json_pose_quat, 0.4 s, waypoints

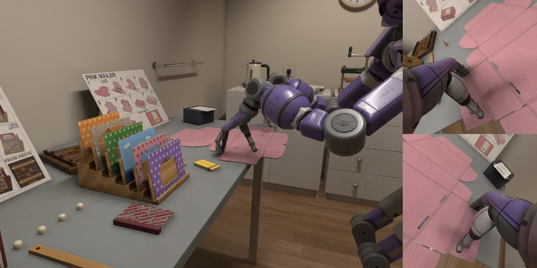R 573 -217 823, -15 1 -99, 99 -4 -15, 96, tips 15 -12 123, 21 106 124, 5 107 125, -13 107 122. L 587 165 825, -18 2 -98, -98 7 18, 96, tips 15 12 123, 21 -106 124, 5 -105 125, -13 -107 122. Base. Camera 400 1109 1146, 31 -91 -27, -95 -32 0
{"right": {"position": [0.573, -0.217, 0.823], "rotation": [0.056, -0.718, -0.692, 0.052], "gripper": 0.096, "thumb": [0.015, -0.012, 0.123], "index": [0.021, 0.106, 0.124], "middle": [0.005, 0.107, 0.125], "ring": [-0.013, 0.107, 0.122]}, "left": {"position": [0.587, 0.165, 0.825], "rotation": [0.061, 0.680, -0.728, -0.067], "gripper": 0.096, "thumb": [0.015, 0.012, 0.123], "index": [0.021, -0.106, 0.124], "middle": [0.005, -0.105, 0.125], "ring": [-0.013, -0.107, 0.122]}, "base": [0.000, 0.000, 0.000]}

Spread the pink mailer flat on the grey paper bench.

{"right": {"position": [0.563, -0.218, 0.821], "rotation": [0.064, -0.720, -0.688, 0.060], "middle": [0.003, 0.103, 0.127]}, "left": {"position": [0.586, 0.164, 0.823], "rotation": [0.064, 0.683, -0.724, -0.067], "middle": [0.004, -0.104, 0.126]}}
